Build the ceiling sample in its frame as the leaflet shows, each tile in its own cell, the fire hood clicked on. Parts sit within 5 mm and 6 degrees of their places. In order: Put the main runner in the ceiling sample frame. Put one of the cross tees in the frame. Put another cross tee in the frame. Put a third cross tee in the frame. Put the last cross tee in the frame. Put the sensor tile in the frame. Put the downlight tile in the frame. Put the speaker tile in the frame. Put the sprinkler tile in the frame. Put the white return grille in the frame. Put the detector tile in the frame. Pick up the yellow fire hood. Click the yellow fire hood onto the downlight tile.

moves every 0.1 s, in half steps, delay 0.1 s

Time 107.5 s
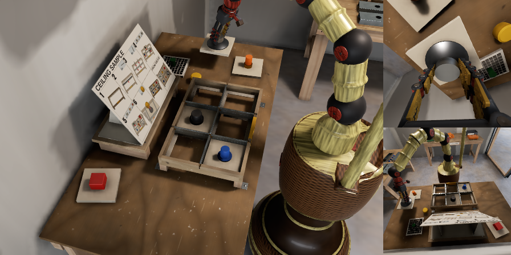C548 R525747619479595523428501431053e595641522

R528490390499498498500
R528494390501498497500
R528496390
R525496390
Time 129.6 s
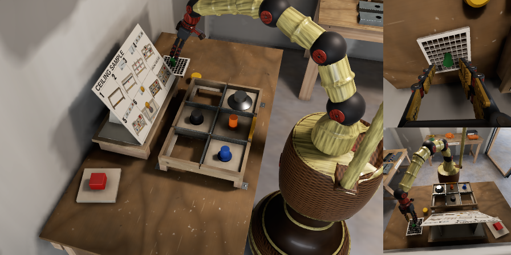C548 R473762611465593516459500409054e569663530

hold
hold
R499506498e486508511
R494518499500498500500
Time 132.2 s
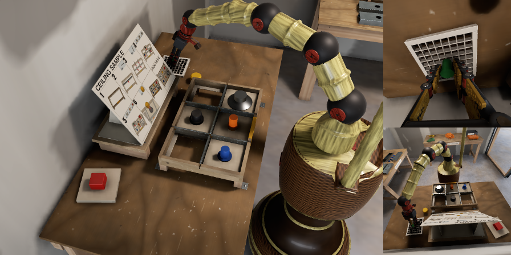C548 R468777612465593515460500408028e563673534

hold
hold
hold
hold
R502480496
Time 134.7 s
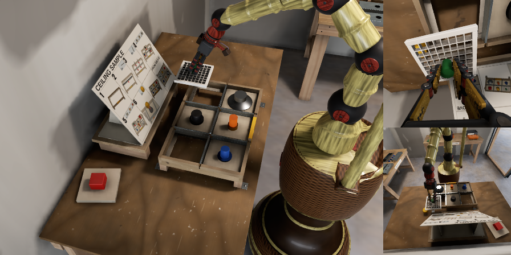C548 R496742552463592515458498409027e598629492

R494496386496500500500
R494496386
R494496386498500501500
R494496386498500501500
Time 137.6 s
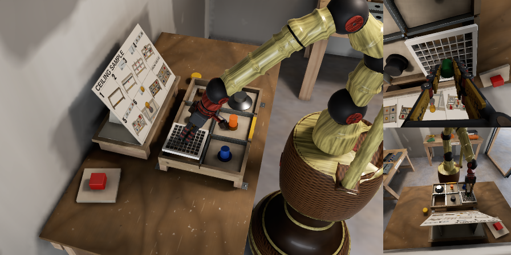C548 R488751465461591514456495410027e601628466

R503508501
R504512502
R507510503
R508506505
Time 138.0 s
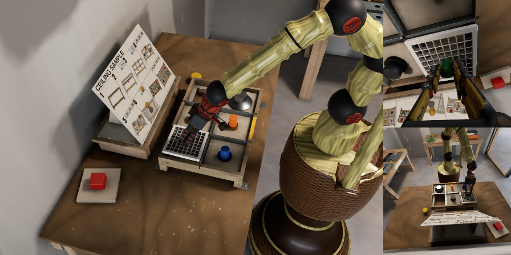C548 R488754465461591514456495410027e600629466

R505508504502500499500
R503512501502500496500
R499520498505500492500
R496524498506500491500
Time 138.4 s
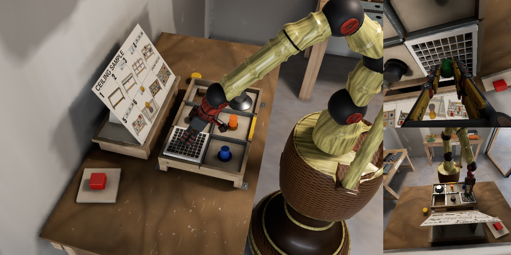C548 R488757466463592515456497410027e598630466

R496526498503500493500
R499524498
R503518501
R504512502
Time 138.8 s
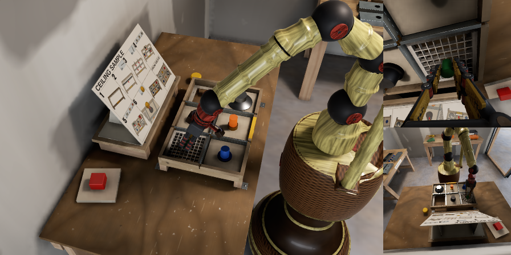C548 R487763465467593517456500410027e592632464

hold
hold
Re499516498
hold
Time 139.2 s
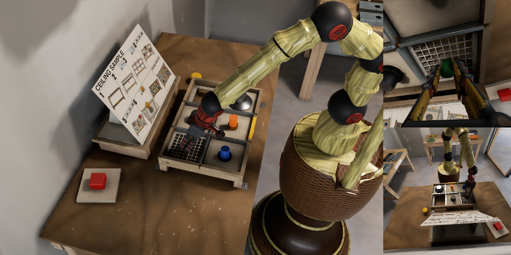C548 R487764465466593516456500410027e592633464

R503498501
hold
R503498501500500500521
hold
hold
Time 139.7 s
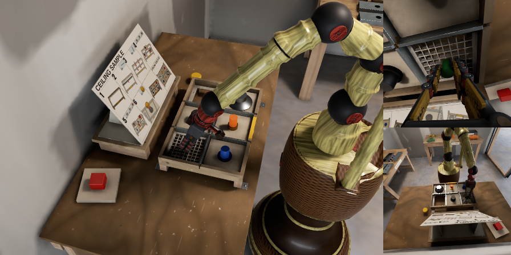C548 R487764465466593516456500410027e592634464

hold
hold
hold
hold
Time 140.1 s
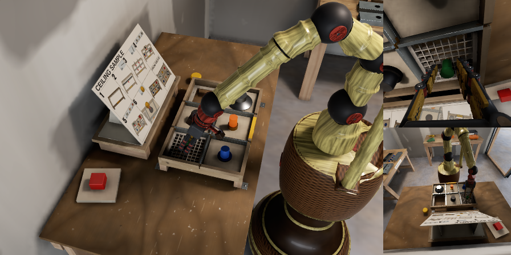C548 R487764465466593516456500410048e592634464

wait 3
R501478502500500500530
R498460501
R485438495501498502500
R468434487500494500500
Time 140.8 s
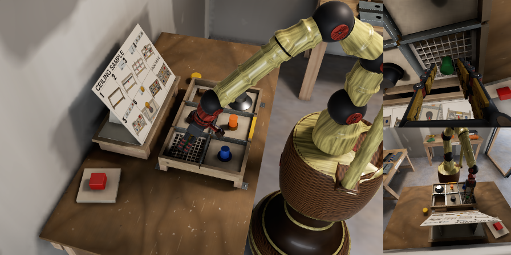C548 R487761465466593516456500410048e593632465

R434444470500488500500
R409470460500484500500
R396488454501482502500
R393492454499482503500
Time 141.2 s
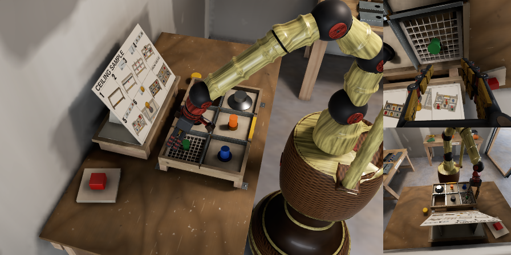C548 R475751460465593514463500407068e588632463

R396492454500482504500
R396492454499482506500
R396494454499482506500
R394496456500482504500
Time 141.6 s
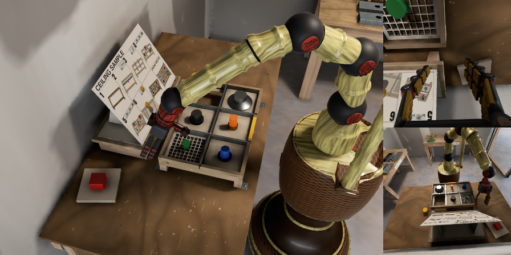C548 R452750450463592510475501403078e572639459

R396500454499480503500
R399502455498482504500
R403510459499482506500
R410518462499484506500
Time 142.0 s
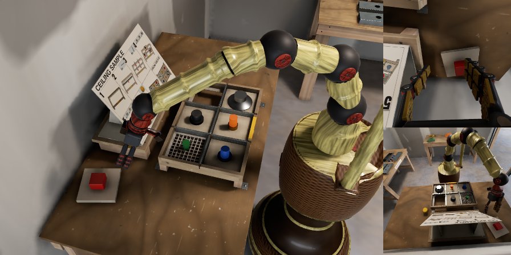C548 R430751441461592505488501401078e555650456

R421534469499488506500
R437544478499490503500
R460546489499494503500
R479534497
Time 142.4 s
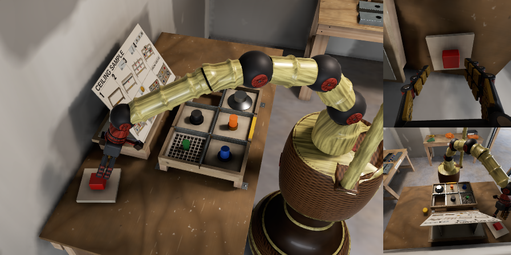C548 R413758435460592502497501400078e541665452

R497516502
hold
hold
hold
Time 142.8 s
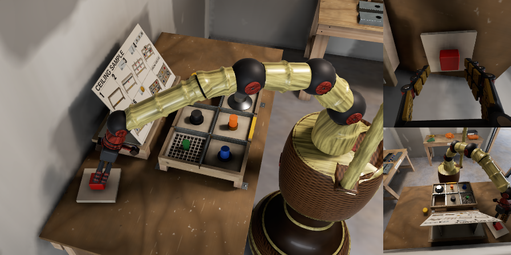C548 R410763434459591501498500400078e539669452

hold
hold
R496510498
R491528494
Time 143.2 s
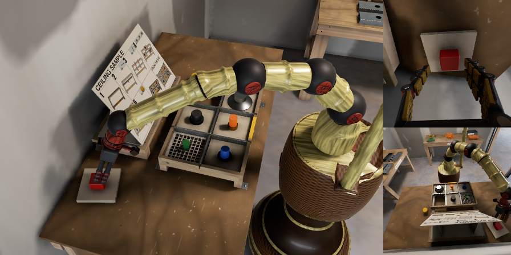C548 R410763434459591501498500400078e539669452

R483550492500498500500
R479556492
R479548497
R486534500499500503500
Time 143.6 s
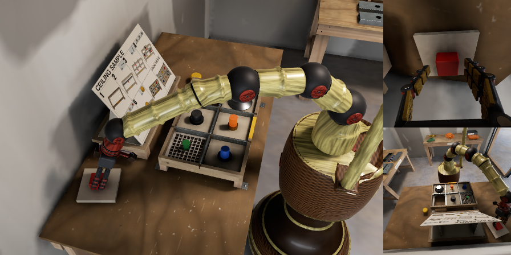C548 R406772433460591501498500400078e534678451

R495512503
hold
hold
hold
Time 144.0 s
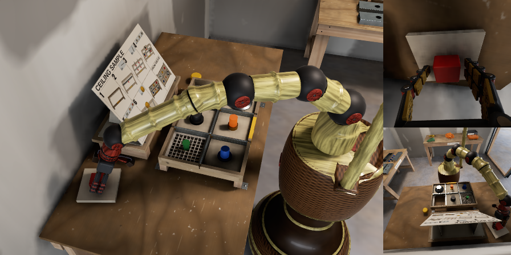C548 R404777433459591501498500400078e532682451

R503498501500500500460
R503496501500500500460
R503494501500500500460
R503494501
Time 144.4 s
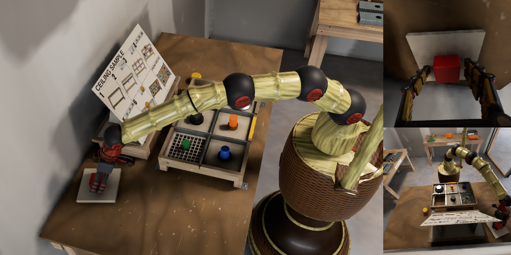C548 R404778432459591501498500400078e532682451

hold
R504496502498500501460
R504496502498500501460
R504496502500500500460
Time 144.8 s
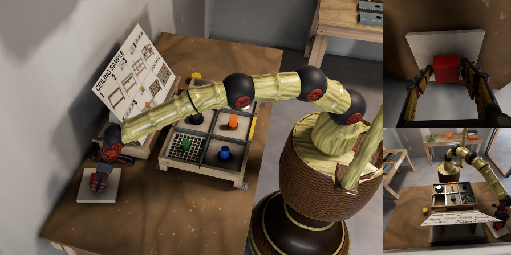C548 R404777432459591501498500400062e532682451

R503496501500500500460
R503496501500500500490
R503496501500500500490
R503496501500500500490
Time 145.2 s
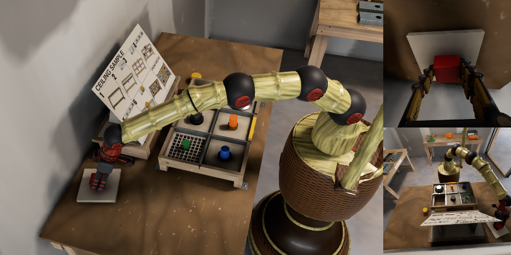C548 R404777432459591500498500400052e532682451

hold
hold
hold
R504496502
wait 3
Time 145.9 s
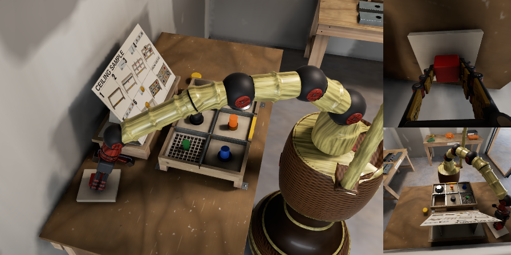C548 R404777432459591500498500400051e532682451

R504478502
R504458502
R504424500
R512400500
R527386495
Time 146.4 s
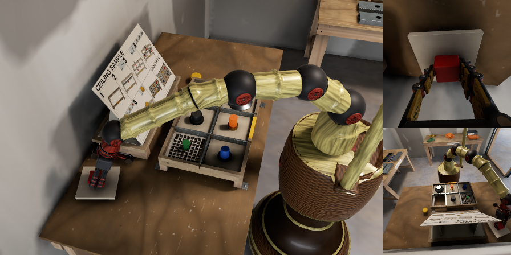C548 R404771432459591500498500400051e534678451

R544388491500502500500
R566404485
R586424479502504499500
R602450474503504501500
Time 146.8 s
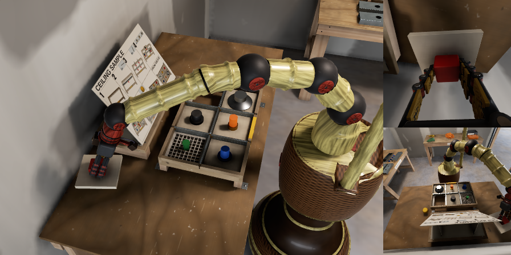C548 R412750430458591501498500400051e543662451

R612470472502504499500
R616486474502506499500
R618492480
R619498494502506499500
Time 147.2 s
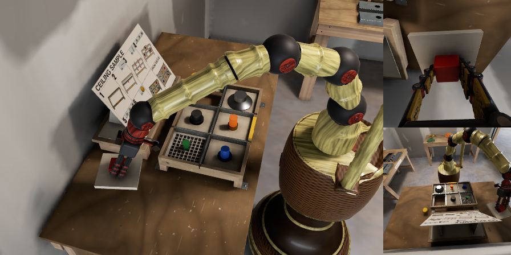C548 R433743424457590503494501400051e560646450

R617498514501506497500
R611496537501506497500
R603496558502506499500
R589498578502508499500
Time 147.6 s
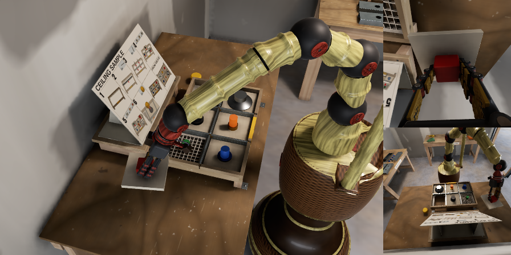C548 R457743426457590505491501400051e578635452

R578498590502506499500
R563498600502506499500
R555498607502506499500
R549498611502506499500
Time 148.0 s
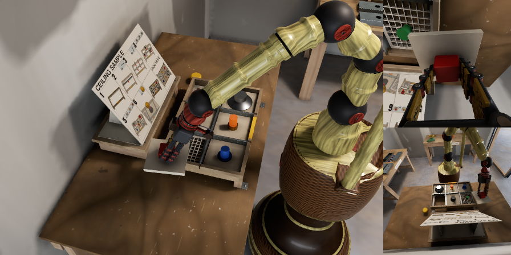C548 R473743443457590508487502401051e592629460

R542496613502506499500
R540496612502506499500
R540496612503506501500
R541496611503506501500
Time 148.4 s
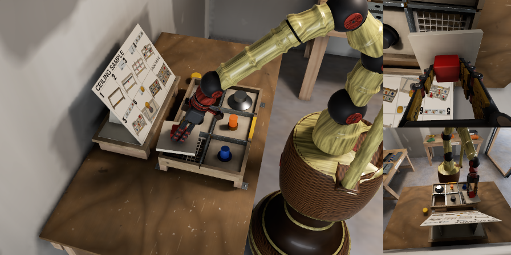C548 R482743465457590509483502401051e601625467

R541494611503506501500
R540494612503506501500
R540496612
R541496614503506501500
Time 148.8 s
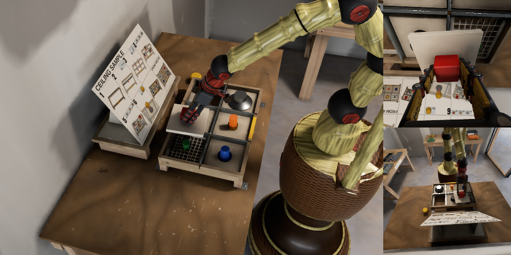C548 R491743488457590512480503402051e608623472

R541496614
R540498612502506499500
R540498612502506499500
R538502609503506501500
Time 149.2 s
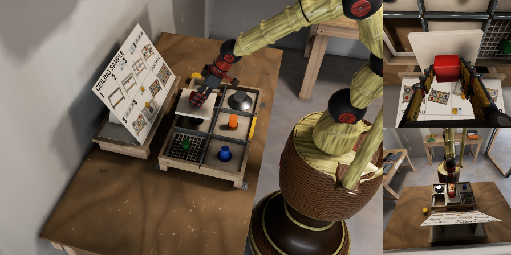C548 R499743511457589513477503403051e611622476

R537506604503506501500
R535516596
R530524582503504501500
R521530555
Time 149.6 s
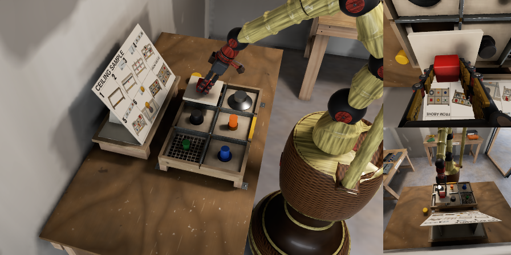C548 R506745532457589515474504404051e611623480

R512528530
R506518510502502499500
hold
hold
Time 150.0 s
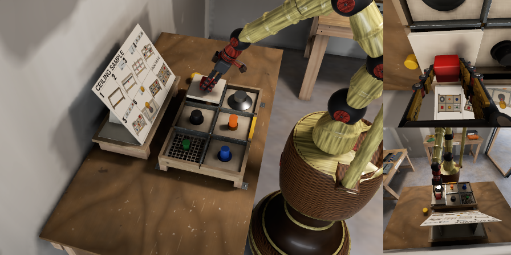C548 R509752540458589517472504404051e609625484

hold
hold
hold
R499496503
R499498506
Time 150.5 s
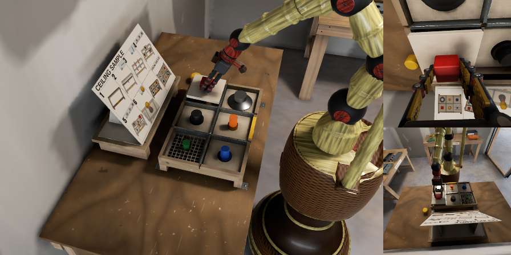C548 R509752540458589517472505404051e609625484

R499500506
R501502502
R502506499
R503512498
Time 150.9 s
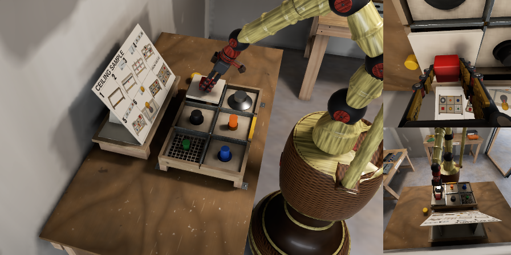C548 R509753541458589517472505404051e607626484

R505512497
R504506495
R503506498497498499500
R502510499496498498500
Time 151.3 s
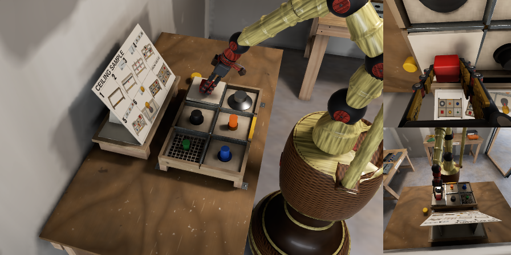C548 R509755540458589517472505404051e607627485

R500518504493500497500
R499524506491500496500
R500528504493500497500
R499524503
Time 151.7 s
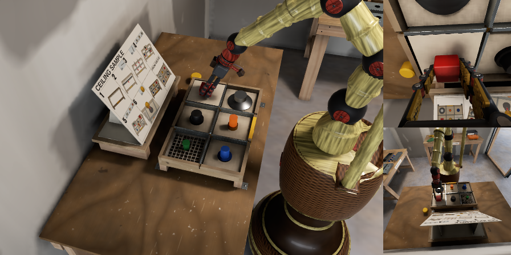C548 R508760541460591511472500404051e603629488

R504520500
R502510499
R502502499
hold
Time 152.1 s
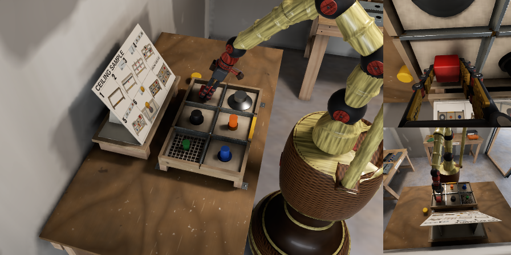C548 R508765541460591512472500404051e601631490

R503498501
hold
R503498501500500500521
hold
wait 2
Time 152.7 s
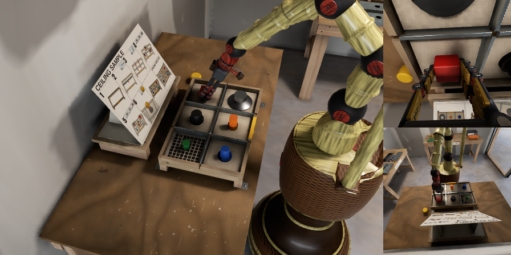C548 R508765541460591511473500404051e600631490

hold
hold
hold
hold
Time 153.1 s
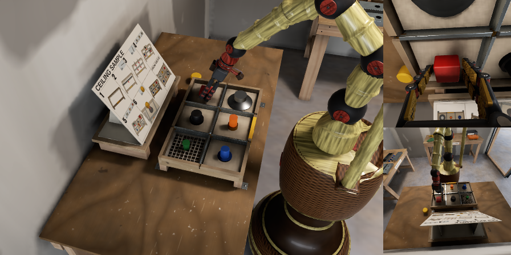C548 R508765541460591511473500404072e600631490

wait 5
R503496498
hold
hold
R502498499
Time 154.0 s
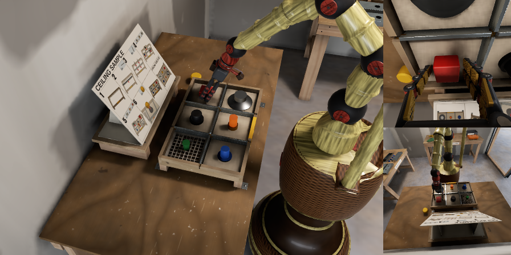C548 R508765541460591511472500404072e601631490

R500496500500500500506
R500482500
R501464502
R501442506500506500500
R498432515499512498500
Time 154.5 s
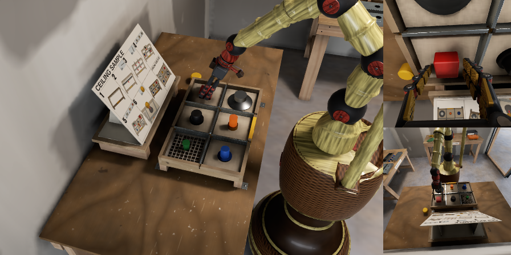C548 R508760541460591512472500404072e602630489

R492446529498524497500
R487470543498532497500
R486488549500538496500
R487492551501538497500
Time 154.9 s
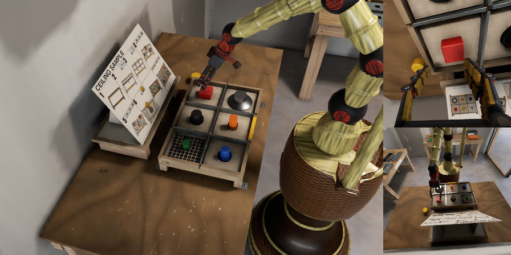C548 R506752548464592517455499410078e602626488

R488494548499538498500
R489494547499538498500
R489496547499538498500
R488498548501538497500
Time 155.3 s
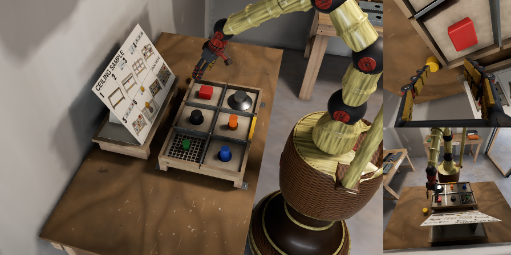C548 R504751558472593525433499426078e597628492

R488500548499538498500
R487504546499538498500
R489512547499536498500
R488526545499534498500
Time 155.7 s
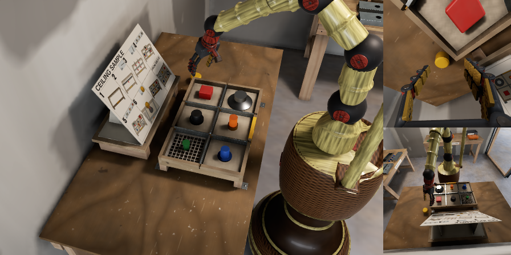C548 R501752568481594529415500447078e590631497

R488542541500528500500
R491556534500520500500
R495552522500510500500
R497536511501504502500
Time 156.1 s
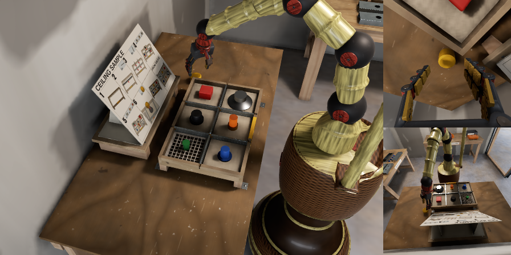C548 R498762576488594531407500463078e581638504

R501516502
Re498526497
hold
R501496497
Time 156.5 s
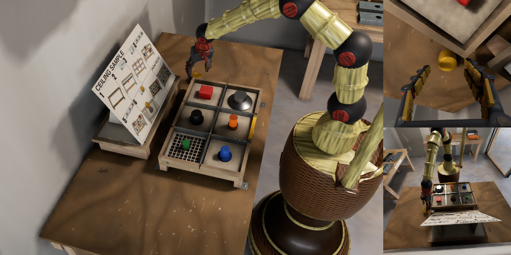C548 R498766577487594532407500464078e579642506

hold
hold
hold
R499512503
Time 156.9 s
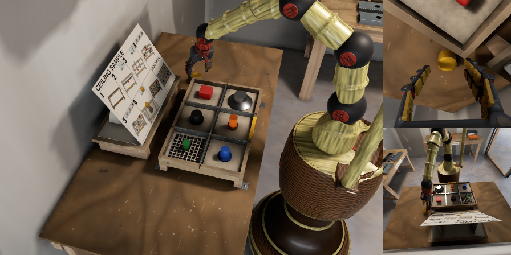C548 R498766577487594532407499464078e579642505

R496528509
R493548516
R491554520
R496550517
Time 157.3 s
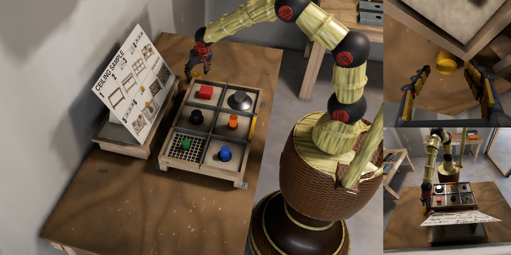C548 R497773580487594531407500464078e576645508

R499534513
R500514504
hold
hold
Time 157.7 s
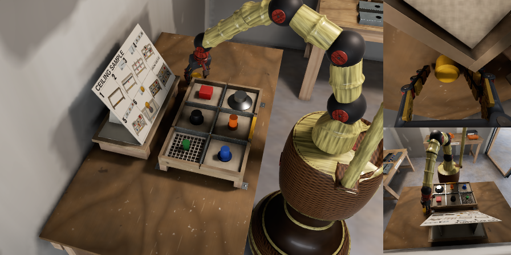C548 R496780582487594531407500464078e573651511

R502496499
R502498499500500500460
R502498499500500500460
R502496499500500500460
